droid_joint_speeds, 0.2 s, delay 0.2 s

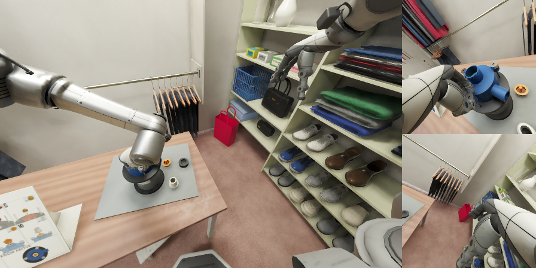R joints 64 84 -17 113 -93 100 -138, 499 -325 527, 0 0 -100, 100 0 0, 104, tips 9 -10 133, 25 112 135, 7 113 135, -11 113 131. L joints 102 46 -106 124 -108 94 -23, 479 184 229, 7 3 -100, -53 -84 -7, 15, tips 16 -37 133, 26 -66 135, 7 -69 135, -11 -46 60. Torso joints 765. Base. Camera 139 -15 699, 73 -10 -68, -13 -99 0

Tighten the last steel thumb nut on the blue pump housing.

[0.01, -0.01, -0.01, -0.02, 0.00, 0.01, -0.01, 0.00, 0.000, 0.000, 0.000, 0.000, 0.000, 0.000, 0.000, 0.000, 0.000, 0.000, 0.000, 0.000, 0.24, 0.57, -0.42, 0.40, -1.01, -1.18, -1.50, 1.00, 0.000, -0.010, -0.005, -0.001, 0.005, 0.000, -0.002, 0.005, 0.000, 0.000, 0.000, 0.000, -0.005, 0.000, 0.000, 0.00]
